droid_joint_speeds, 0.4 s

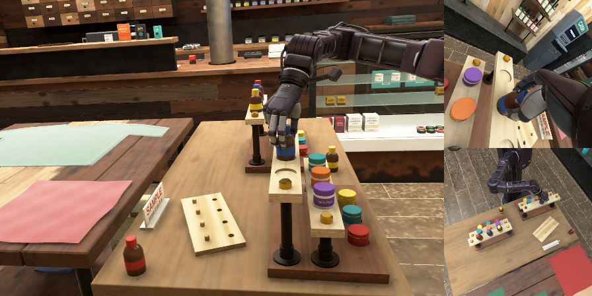R joints 109 63 -101 115 90 -55 16, 484 -169 218, 2 0 -100, 78 63 2, 33, tips 13 14 104, 20 59 105, 5 60 105, -9 36 47, -18 35 42. Torso joints 624. Base. Camera 742 529 477, -16 -93 -34, -98 19 -7

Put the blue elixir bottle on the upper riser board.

[-0.01, 0.01, 0.00, 0.01, -0.02, 0.01, 0.01, 0.77, -0.001, -0.022, 0.008, 0.003, 0.011, 0.002, 0.000, 0.011, 0.003, 0.000, 0.000, 0.000, 0.000, 0.000, 0.000, 0.000, 0.000, 0.000, 0.000]
